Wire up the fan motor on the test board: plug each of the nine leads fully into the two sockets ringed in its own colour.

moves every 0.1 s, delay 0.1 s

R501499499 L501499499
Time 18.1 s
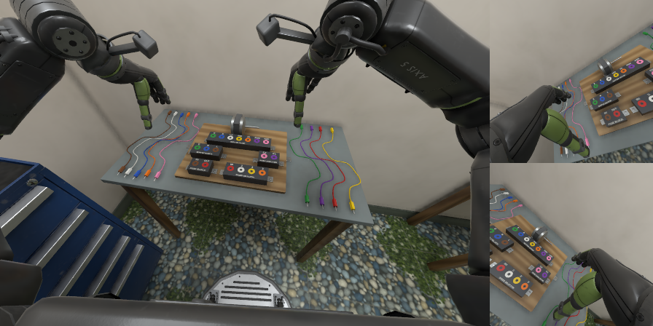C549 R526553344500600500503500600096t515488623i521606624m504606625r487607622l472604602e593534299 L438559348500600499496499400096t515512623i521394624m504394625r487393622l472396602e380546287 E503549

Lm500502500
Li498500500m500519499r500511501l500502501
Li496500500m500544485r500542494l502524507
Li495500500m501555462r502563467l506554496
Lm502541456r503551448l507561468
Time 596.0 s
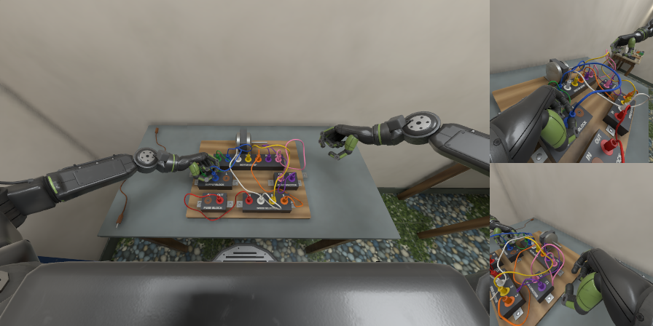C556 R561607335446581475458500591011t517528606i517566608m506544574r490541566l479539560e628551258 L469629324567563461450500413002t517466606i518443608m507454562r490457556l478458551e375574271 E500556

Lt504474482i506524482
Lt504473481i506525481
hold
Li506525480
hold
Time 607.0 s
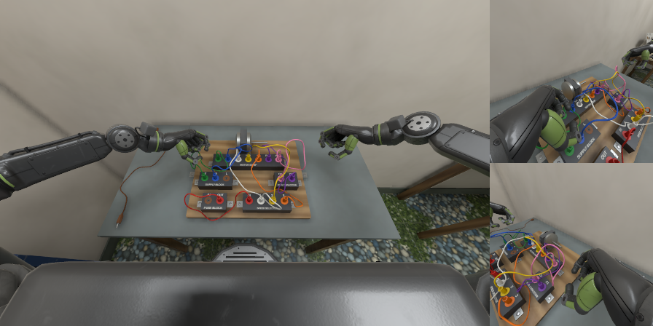C556 R561606335446581475458500591011t517528606i517566608m506544574r490541566l479539560e628551258 L462607333562575477464500407012t518472607i517434608m507456574r490460566l479461560e370558269 E500556

L476469534503478515500
L467479529501477516500
L457490520500477516500
L449499510499477516500e497490495
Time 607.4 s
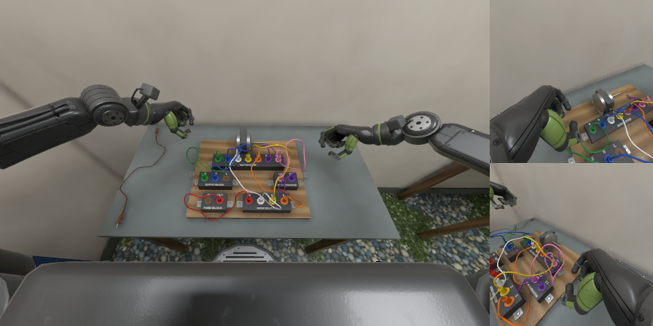C556 R561607335446581475458500591011t517528606i517566608m506544574r490541566l479539560e628551258 L450594348547588497496499400012t518472607i517434608m507456574r490460566l479461560e370550272 E500556

L443506499497477516500
L440510491495477516500
L440513484493477516500
L441514478492477516500
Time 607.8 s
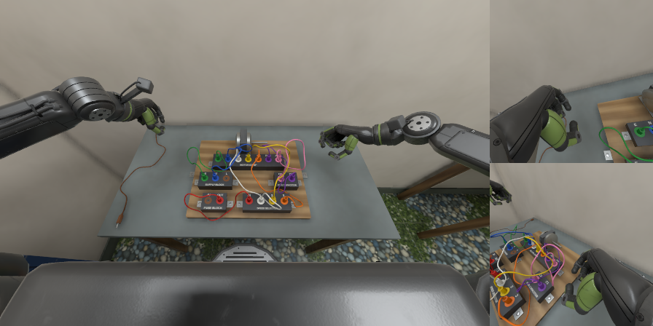C556 R561607335446581476458500591011t517528606i517566608m506544574r490541566l479539560e628551258 L426595350523597506531498405012t518472607i517434608m507456574r490460566l479461560e368548268 E500556

L443514471490478515500
L446514466489478514500
L450514460487477513500
L455515456486477512500
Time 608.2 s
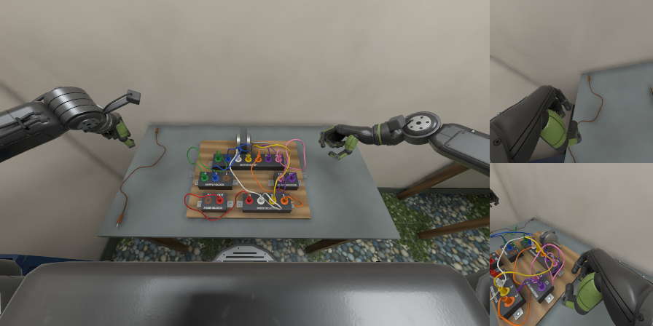C556 R561607335446581475458500591011t517528606i517566608m506544574r490541566l479539560e628551258 L400601338501600497562497421012t518472607i517434608m507456574r490460566l479461560e366548260 E500556

L464518452485478510500
L474523450485478509500
L487528450484479508500
L499533450483479506500e502505510
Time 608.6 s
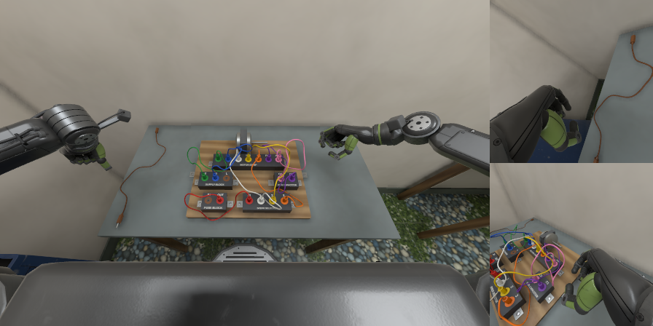C556 R561607336446581476458500591011t517528606i517566608m506544574r490541566l479539560e628551258 L384608318490596476585496448012t518472607i517434608m507456574r490460566l479461560e364549255 E500556

L509538452483479504500e505507517
L514540458484480503500
L513542465485482502500
L510538474487484501500
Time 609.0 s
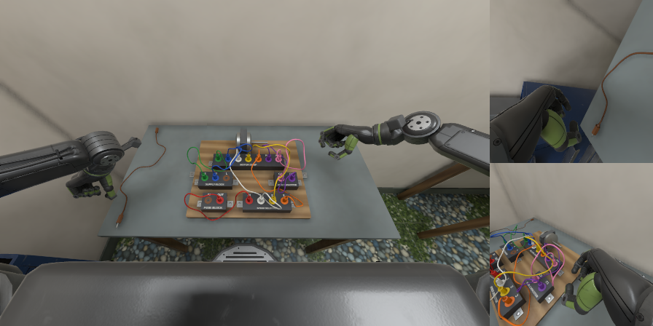C556 R561606336446581475458500591011t517528606i517566608m506544574r490541566l479539560e628551258 L386623297494587451597494478012t518472607i517434608m507456574r490460566l479461560e366553261 E500556

L506531483490488500500
L503524490494492500500
L501516495497496500500
L500508498
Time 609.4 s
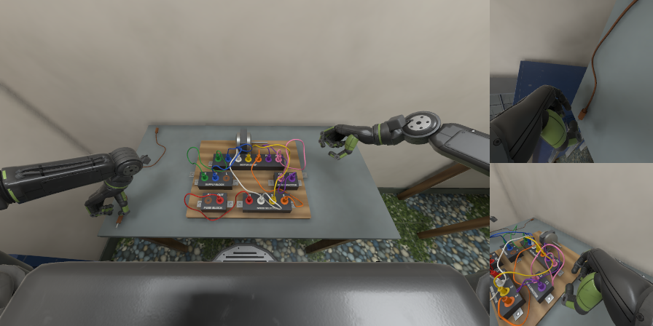C556 R561606335446581475458500591011t517528606i517566608m506544574r490541566l479539560e628551258 L389637288504579439600494497012t518472607i517434608m507456574r490460566l479461560e369559268 E500556

L500503499
hold
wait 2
L499500499
L498503499
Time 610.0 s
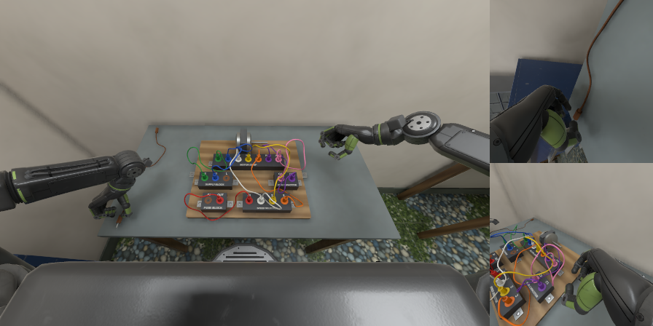C556 R561606335446581476458500591011t517528606i517566608m506544574r490541566l479539560e628551258 L389640288504578438600494499012t518472607i517434608m507456574r490460566l479461560e370560269 E500556

L497504499500499500500
L497504498
L498505498
L499505499
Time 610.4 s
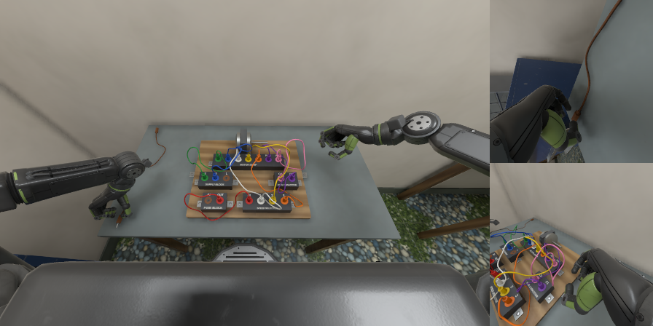C556 R561606336446581475458500591011t517528606i517566608m506544574r490541566l479539560e628551258 L388641288505578438600493499012t518472607i517434608m507456574r490460566l479461560e370561269 E500556

L500505499
L500505499
L500505499
L501504500
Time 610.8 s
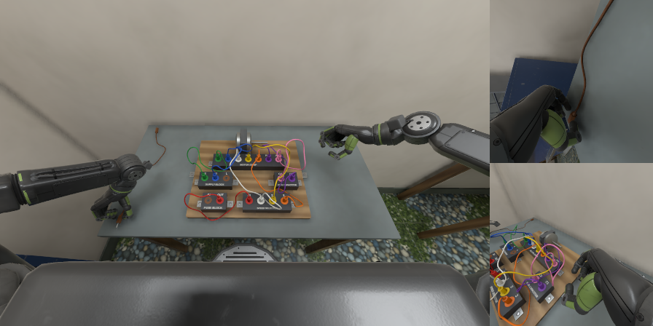C556 R561606336446581475458500591011t517528606i517566608m506544574r490541566l479539560e628551258 L388644288505578438600494499012t518472607i517434608m507456574r490460566l479461560e370562269 E500556

L501499500
hold
hold
hold
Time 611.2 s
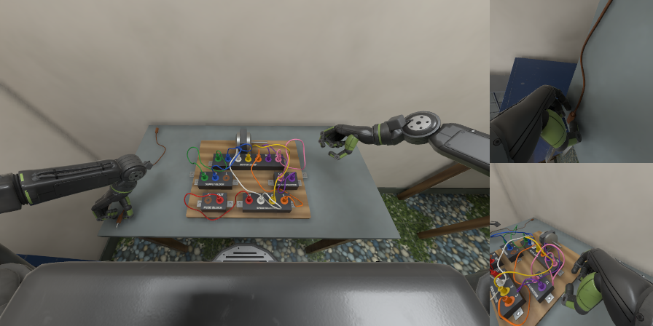C556 R561606336446581476458500591011t517528606i517566608m506544574r490541566l479539560e628551258 L388644288505578438600494499012t518472607i517434608m507456574r490460566l479461560e370562269 E500556

L500499499
hold
Lt500495499i501505500
L500500499
L500501498
Lt500498500i500505500
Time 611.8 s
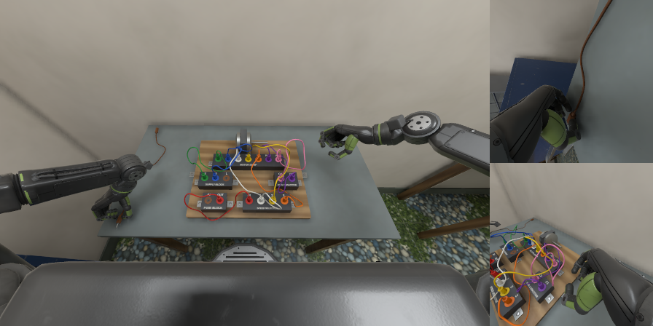C556 R561606336446581475458500591011t517528606i517566608m506544574r490541566l479539560e628551258 L388644288505578438600494499006t518468606i518438607m507456574r490460566l479461560e370562269 E500556

hold
Lt500498500i500504500
L501500499500500499500t500500499i500502499
Lt501489494i502511494m500500498r500500498l500499498
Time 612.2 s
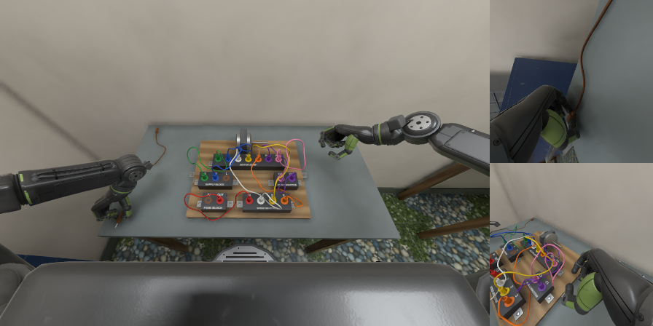C556 R561606336446581476458500591011t517528606i517566608m506544574r490541566l479539560e628551258 L388644288505578438600494499003t518467606i518441608m507456574r490460566l479461560e370562269 E500556

Lt502480488i504519487m500500497r500500497l501500497
Lt503478487i505520486m500500497l501500497
Lt503478486m500500497r500500497l501499497
Lm500500497r500500497l501499497
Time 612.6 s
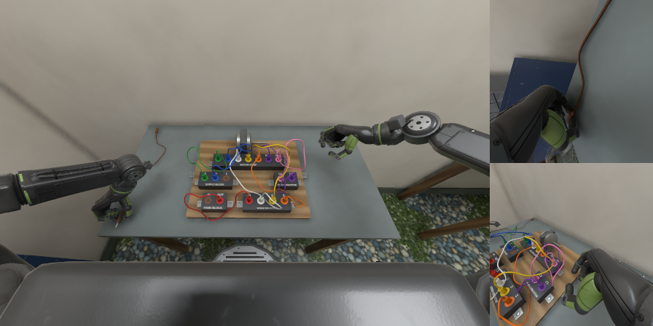C556 R561606336446581475458500591011t517528606i517566608m506544574r490541566l479539560e628551258 L388644288505578438600493499002t518466606i519442607m507456571r490460563l479461557e370562269 E500556

Lt502481488i504517489m500500497r500500497
L500499499t503478485i505520486m500500497r500500497l500500498
L500495499500501500500t503477483i505521484m500500497l500500498
L501489501501502500500i505523484m500500497r500499497l500500498
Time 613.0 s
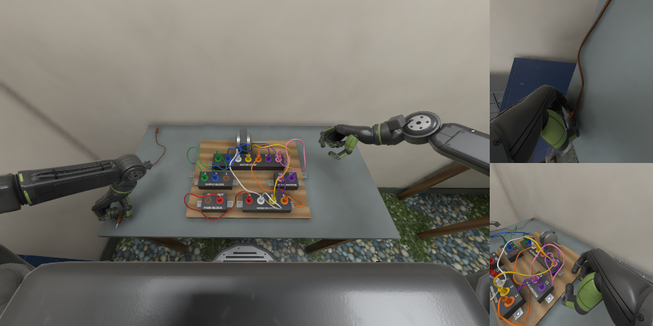C556 R561606336446581475458500591011t517528606i517566608m506544574r490541566l479539560e628551258 L388644288505578438600493499002t519466606i518442607m507456567r490460560l479460554e370562269 E500556

L503481504502505500500t501479486i504520487m500500497l500499498
L504474508504508500500t500483490i503516491m500500497r500499497l500499498
L504468513507512499500t499487492i502512493m500500497l500499498
L505465518509517499500i502512493m500499498r499499498l500499499
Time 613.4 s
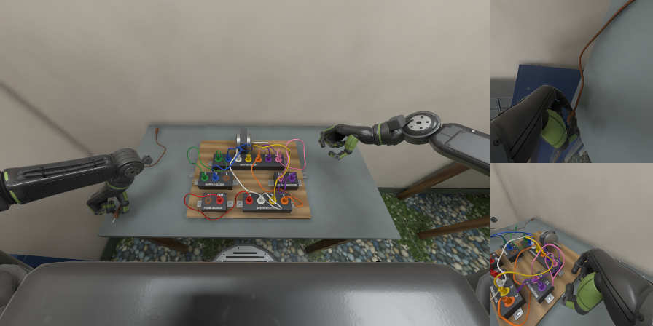C556 R561606335446581475458500591011t517528606i517566608m506544574r490541566l479539560e628551258 L389635291500581442599493489001t519465607i519443608m507456564r491459556l479459551e369559267 E500556

L506465521512521498500
L507468523514522496500r499498500
L508471522514523495500t502488493
L510475521514523493500
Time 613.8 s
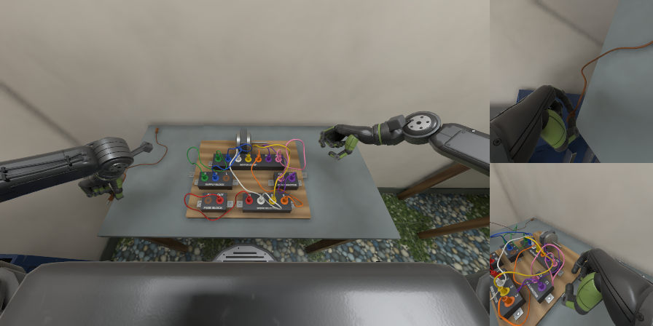C556 R561606335446581475458500591011t517528606i517566608m506544574r490541566l479539560e628551258 L392621302488591460590494458001t517465606i521443608m507455562r490458556l478458551e366554262 E500556

L512480519514523491500
L513483518514522490500t502487493i501513492
L513484517513522489500t502484491i501516490m500500501
L514484516512523487500t503481488i503518488
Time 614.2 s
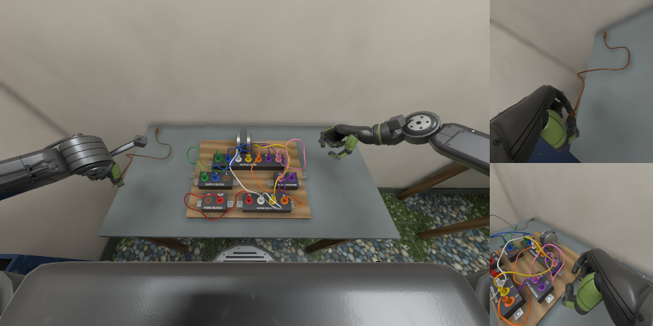C556 R561606336446581475458500591011t517528606i517566608m506544574r490541566l479539560e628551258 L397613311491598483570495429002t518466606i518443608m507455562r490457556l478458551e364550252 E500556

L517486514511523486500t503478486i505520486
L520488510510522485500t503476484i505522484
L523490507509522484500t504474481i506524481
L526492504507522484500
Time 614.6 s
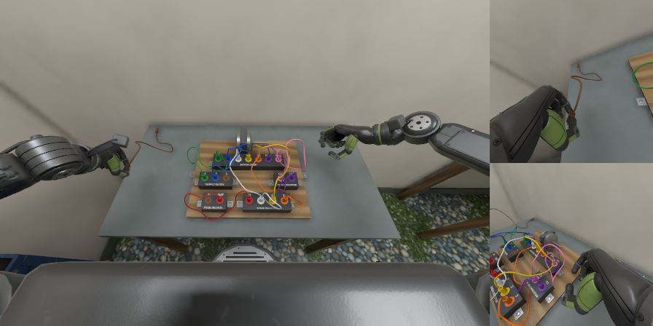C556 R561606336446581475458500591011t517528606i517566608m506544574r490541566l479539560e628551258 L406608318509600500540496408002t518466607i518443608m507455563r490457556l478458551e362548239 E500556

L528493501505523483500
L530494499504523482500
L530495498503522482500
L532496497501522482500
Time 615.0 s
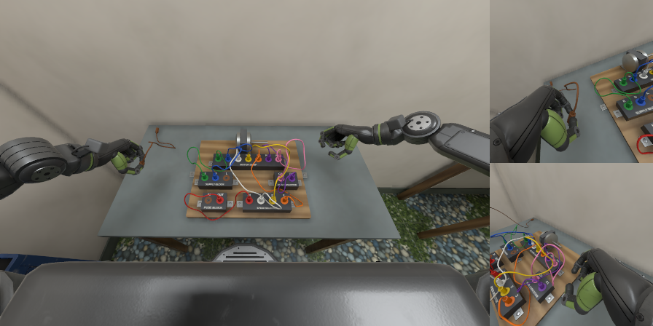C556 R561606336446581476458500591011t517528606i517566608m506544574r490541566l479539560e628551258 L419605319533594500505498400002t519466607i518443608m507455563r490457556l478458551e362547232 E500556

L536497495500521483500
L541499491499520484500
L545501486498519486500t501476483i505521484
L548502483497518488500t501478485i505520486m500500499
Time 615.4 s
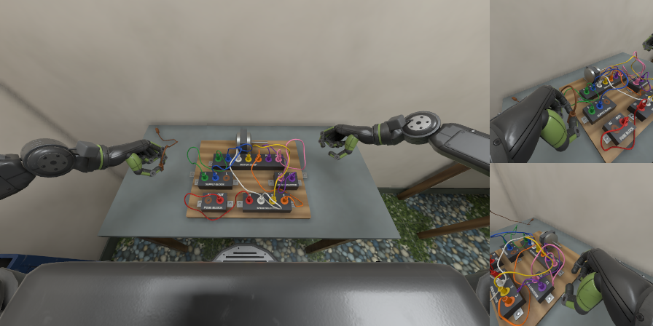C556 R561606336446581476458500591011t517528606i517566608m506544574r490541566l479539560e628551258 L437604316553584486474500403002t519466607i518443608m507455563r490457556l478458551e362547237 E500556

L547503483497515490500t501480487i504518488
L545505483497513491500t501482489i504517490r500499499e504506533
L542506485497510493500t500486492i503514492
L538506488498507496500t500485491
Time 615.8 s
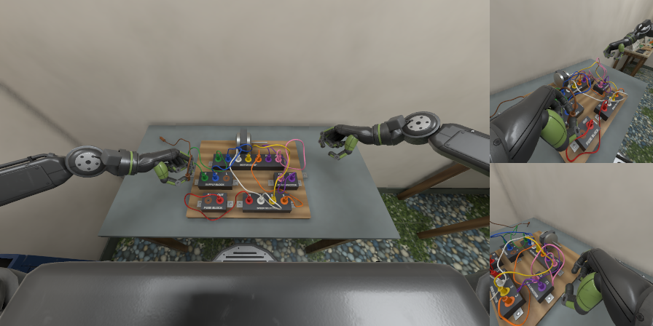C556 R561607336446581476459500591011t517528606i517566608m506544574r490541566l479539560e628552258 L457606308560574470454501411002t519466607i518443608m507455562r490457555l478458551e363551250 E500556

L534508489499505497500t500485492
L529507492500503498500e509506527
L525506493499502499500e508502525
L520504494500502499500m500500501
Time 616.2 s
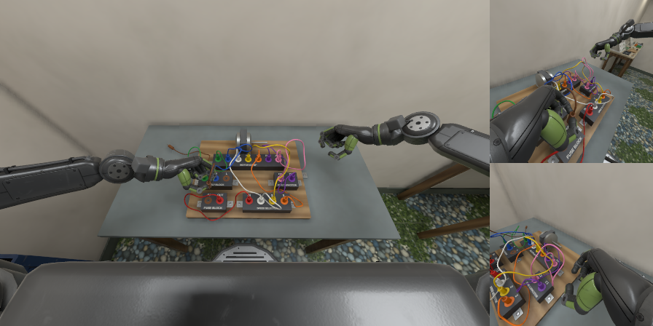C556 R561607335446581475458500591011t517528606i517566608m506544574r490541566l479539560e628551258 L472609304560571464448502415002t518466607i518443609m507455562r490456555l478458550e367554263 E500556

L513503496
L507502497500501500500
hold
hold
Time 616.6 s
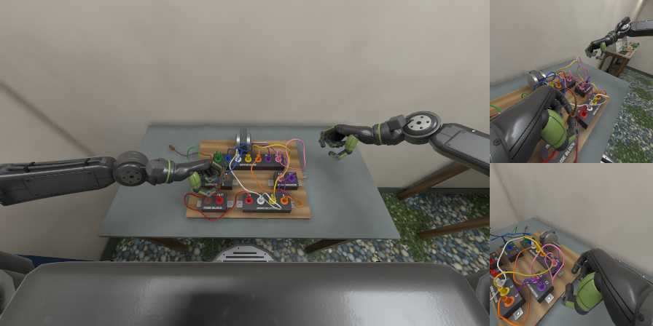C556 R561606335446581476458500591011t517528606i517566608m506544574r490541566l479539560e628551258 L477610303560571463446502416002t518466607i518443609m507455563r490456555l478458550e369555270 E500556

hold
hold
hold
hold
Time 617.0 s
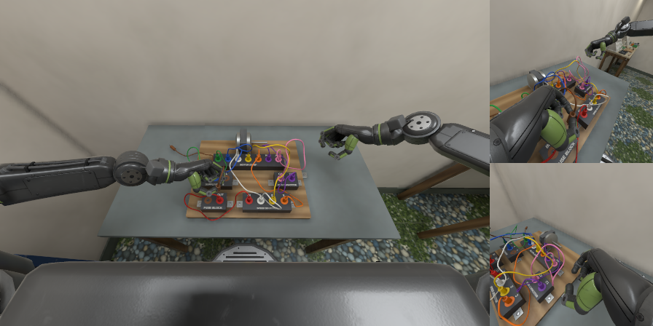C556 R561606335446581475458500591011t517528606i517566608m506544574r490541566l479539560e628551258 L477610303560571463446502416002t518466607i518443609m507455563r490456555l478458550e369555270 E500556

L501501501500500499500
L503503504
L504505509499500498500
L504507514499499497500
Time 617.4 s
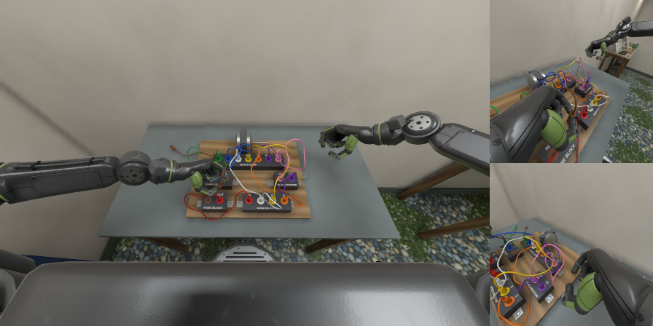C556 R561606336446581475458500591011t517528606i517566608m506544574r490541566l479539560e628551258 L478611305561570462446502416002t518466607i518443609m507455563r490456555l478458550e370555271 E500556

L505508518499499496500
L505509520499499496500
L503508521499499496500
L501507522499499497500
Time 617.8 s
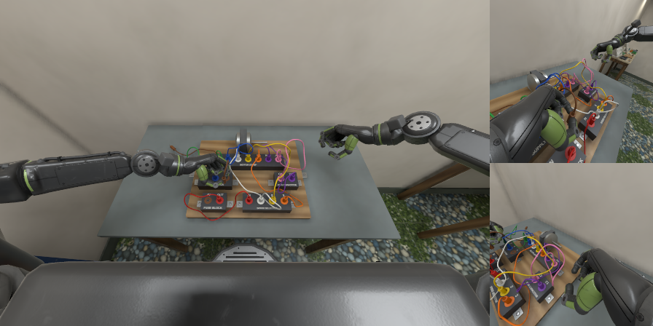C556 R561606335446581475458500591011t517528606i517566608m506544574r490541566l479539560e628551258 L481615313565566462447503415002t518466607i518443609m507455563r490456555l478458550e373560275 E500556

L500507520499499497500t502482490i504516490r500501500
L499507518499498497500t501485492i503514492
L497508514t501484491i503515491
L497509510500499499500t502481488i504517488
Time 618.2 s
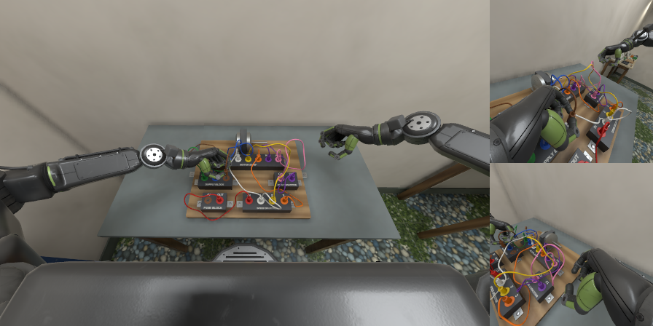C556 R561606335446581476458500591011t517528606i517566608m506544574r490541566l479539560e628551258 L481619321569562462449504414002t518466607i518443609m507455563r490457555l478458550e376568277 E500556

L497509506t502482489i504517489m500500499r500499500
L497507502t501484490i503515490
L498505500t501485491i503514491
L499503499500500499500
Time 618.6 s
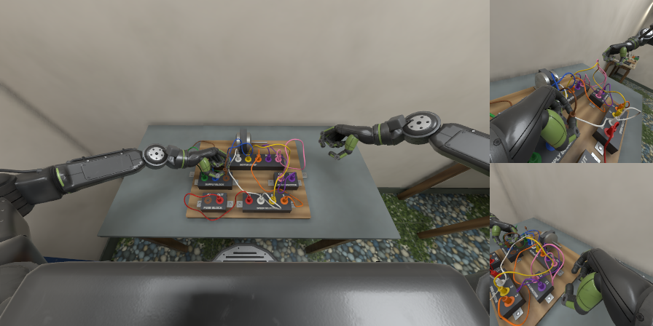C556 R561606335446581476458500591011t517528606i517566608m506544574r490541566l479539560e628551258 L480622324569562462449504414002t518466607i518443609m507455562r490457555l478458550e377571277 E500556

hold
hold
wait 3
L499501499
L499503500501500499500
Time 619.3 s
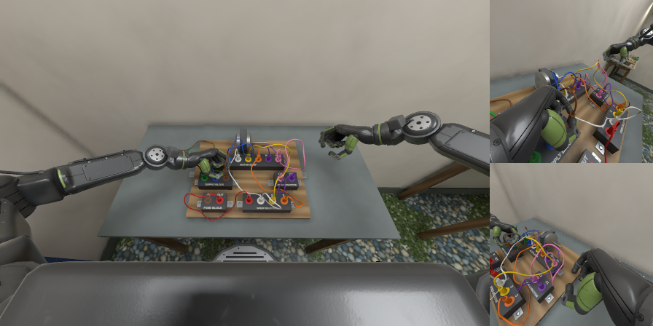C556 R561606335446581475458500591011t517528606i517566608m506544574r490541566l479539560e628551258 L480623324570561462449504414002t518466607i519443609m507455562r490457556l478458550e377572277 E500556

L499504500501500498500
L498505499
L498506499501500498500t501483490i503516490m500500501
L499506499t502480487i504518487
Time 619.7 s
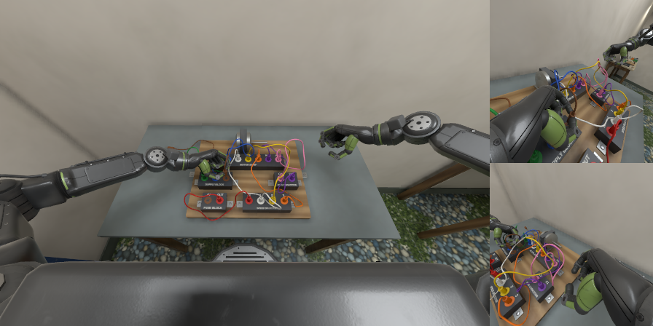C556 R561606335446581476458500591011t517528606i517566608m506544574r490541566l479539560e628551258 L479625324571560463450506414002t518466607i519443609m507455562r490457555l478458550e378575276 E500556

L499499499500500500500t503477485i505521485
Lt503475483i505523483
hold
L500500499
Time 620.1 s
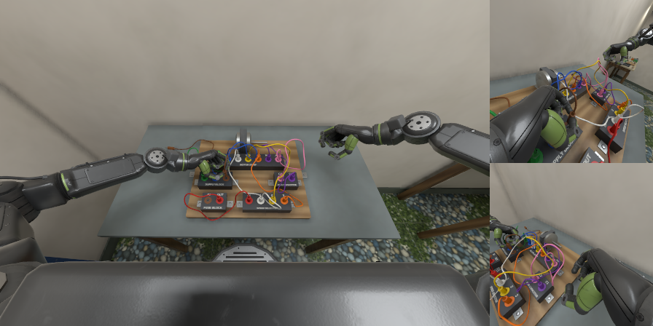C556 R561606336446581475458500591011t517528606i517566608m506544574r490541566l479539560e628551258 L479625324571561464450507414002t518466607i518443609m507455563r490456555l478458550e378575275 E500556

hold
L499499499500500499500
Lt503474481i505524481
Lt503472479i506526479
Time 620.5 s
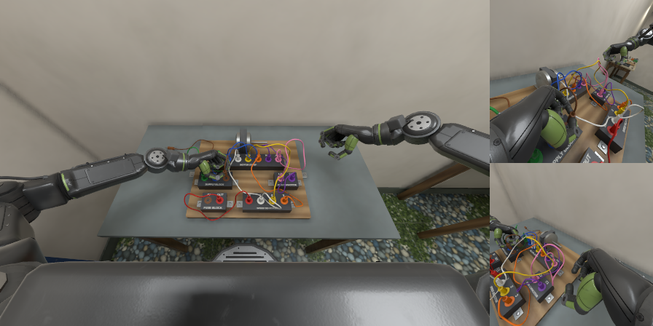C556 R561606335446581475458500591011t517528606i517566608m506544574r490541566l479539560e628551258 L479625324571560464450507414002t518466608i519443609m507455563r490456555l478458550e378576275 E500556

L500500499500501499500
L499501499500501498500
L498502499t504472479
L499503500
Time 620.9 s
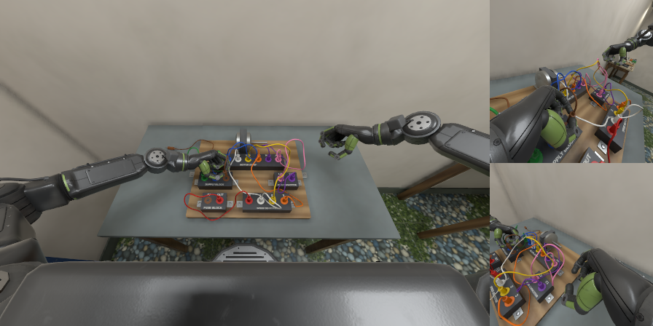C556 R561606335446581475458500591011t517528606i517566608m506544574r490541566l479539560e628551258 L479625324571560463449508414002t518465608i519443609m507455563r490456555l478458550e378577275 E500556

L499503500
L499503499
L499503499
L500503499
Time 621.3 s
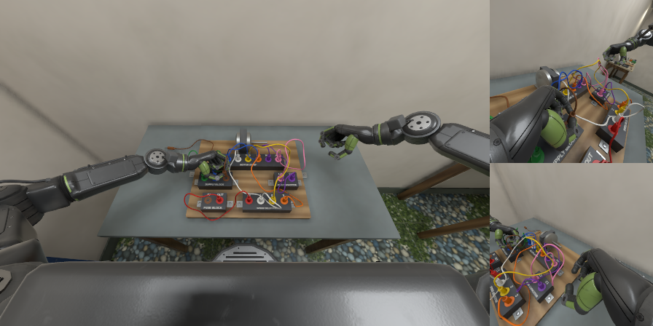C556 R561606336446581476458500591011t517528606i517566608m506544574r490541566l479539560e628551258 L479627324572559463449508414002t518465608i519443609m507455563r490456555l478458550e378578274 E500556

L500503498
L500502498
L500503498
L500505498
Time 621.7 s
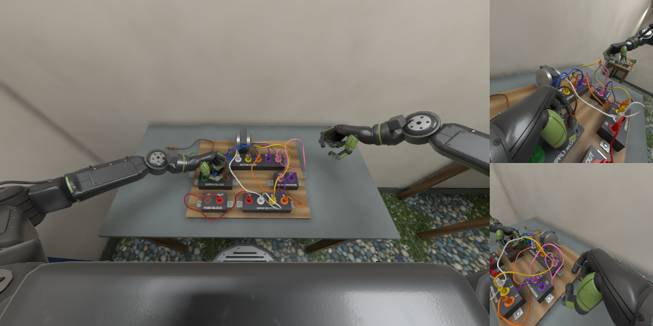C556 R561606335446581476458500591011t517528606i517566608m506544574r490541566l479539560e628551258 L479628324572559463449508414002t518465608i519443609m507455563r490456555l478458550e378578274 E500556

L499499499
hold
hold
hold
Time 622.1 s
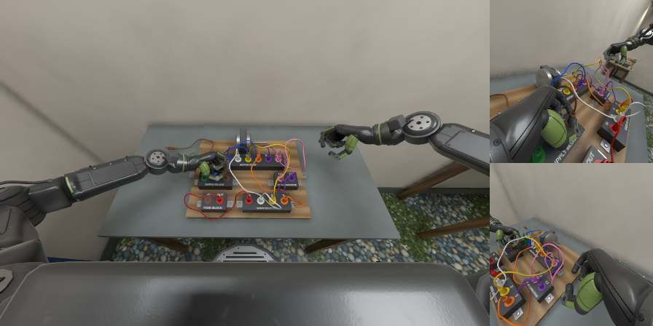C556 R561606335446581475458500591011t517528606i517566608m506544574r490541566l479539560e628551258 L478628324571559463449508414001t519465608i519443609m507455563r490456555l478458550e378578274 E500556

L500499498
hold
Lt502474481i506525481m500500499
L500499499t502477485i505521485m500499498r499500499
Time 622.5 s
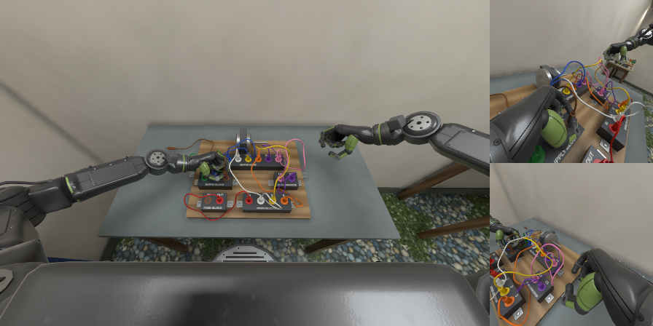C556 R561606335446581475458500591011t517528606i517566608m506544574r490541566l479539560e628551258 L479628324572559463449508414001t519465608i519443609m507455563r490456555l478458550e378578274 E500556

Lt501481488i504518488l500499499
Lt500484491i503515491
Lm500500501
Lr500500501l500501501
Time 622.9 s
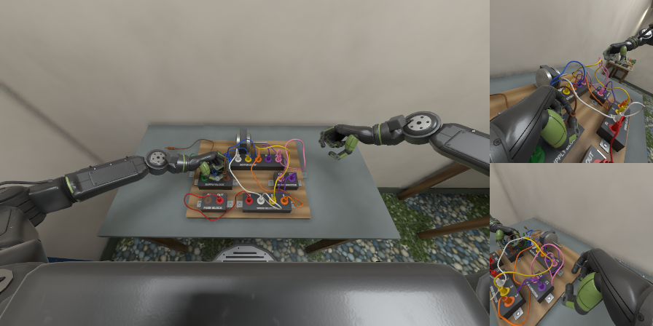C556 R561606335446581475458500591011t517528606i517566608m506544574r490541566l479539560e628551258 L479628324572559463449508414002t519466608i518443609m507454561r489456555l478457550e378578274 E500556

hold
hold
L500494498
L501487497500499500500
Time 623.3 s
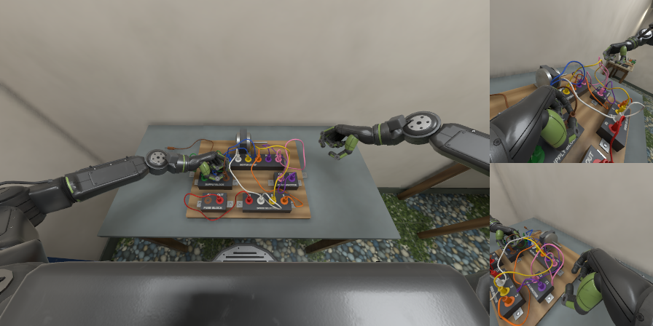C556 R561606335446581476458500591011t517528606i517566608m506544574r490541566l479539560e628551258 L479628324572559463449508414002t518466608i519443609m507454562r490456555l477458551e378578274 E500556

L501487497
Lt502483490i503516489l501500500
Lt502484491i503515490
hold
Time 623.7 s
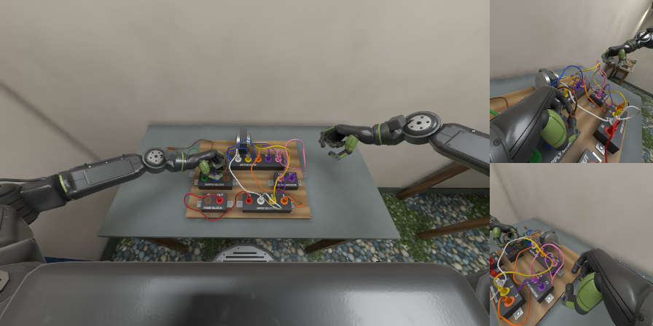C556 R561606335446581475458500591011t517528606i517566608m506544574r490541566l479539560e628551258 L479624323572559463450508414002t518466608i519443610m507454562r490456556l478458551e377576274 E500556

hold
hold
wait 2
L500501499
L500503500
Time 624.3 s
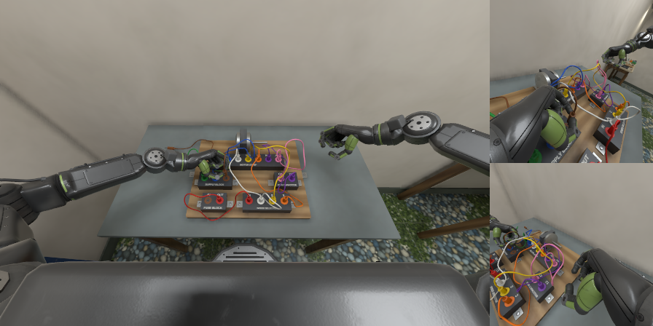C556 R561606335446581475458500591011t517528606i517566608m506544574r490541566l479539560e628551258 L479624324572559464450508414002t518466608i518443609m507454562r490456556l478458551e377576274 E500556

L500504500
L499505500
L499505499501500500500
L500504499
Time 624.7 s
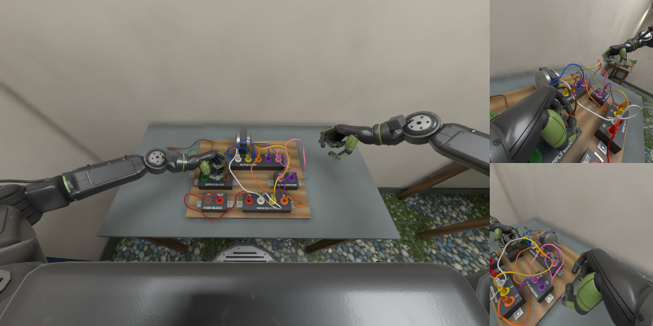C556 R561606335446581475458500591011t517528606i517566608m506544574r490541566l479539560e628551258 L479626324572559463450508414002t518466608i518443609m507454562r490456556l478458551e378577274 E500556

L500503499
L499503499t502481489i504517489
L499503499t502479486i504520486
L500502499t502480487i504519487
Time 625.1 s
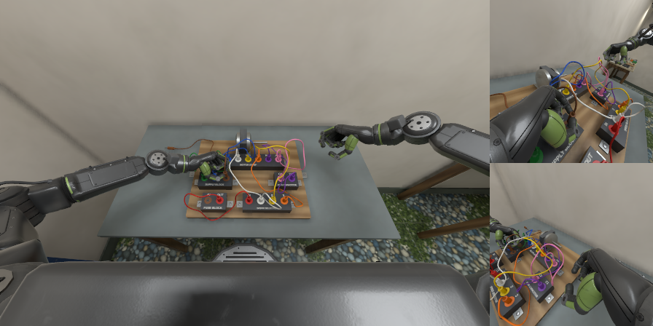C556 R561606335446581475458500591011t517528606i517566608m506544574r490541566l479539560e628551258 L479627324572560464450508414002t518466608i518443609m507454562r490456556l478458551e378578274 E500556

L500499499t502478486i505521485m500501500
Lt502476485i504522484
hold
Li505522484
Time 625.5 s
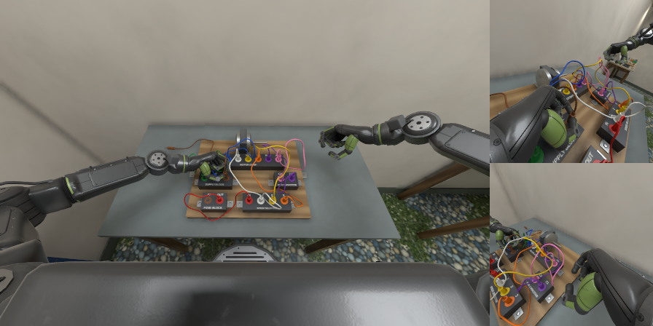C556 R561606335446581475458500591011t517528606i517566608m506544574r490541566l479539560e628551258 L479628324572560464450508414002t518466608i519443609m507455562r490456556l478458551e378579274 E500556

hold
L500499499
Lt502478486i504520486m500499500r500500499
L500502499t501483489i503516489m500499499l500499499
